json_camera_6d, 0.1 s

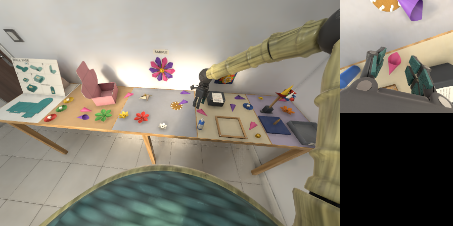R 219 -73 858, 0 66 75, 67 -56 49, 61. Base. Camera 1448, 0 -67 -75
{"arm": {"position": [0.219, -0.073, 0.858], "rotation": [-0.746, -0.503, 0.437, 0.666, -0.562, 0.490], "gripper": 0.061}, "base": [0.000, 0.000, 0.000]}

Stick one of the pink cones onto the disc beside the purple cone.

{"arm": {"position": [0.219, -0.068, 0.862], "rotation": [-0.746, -0.502, 0.437, 0.666, -0.562, 0.490], "gripper": 0.061}, "base": [0.000, 0.000, 0.000]}
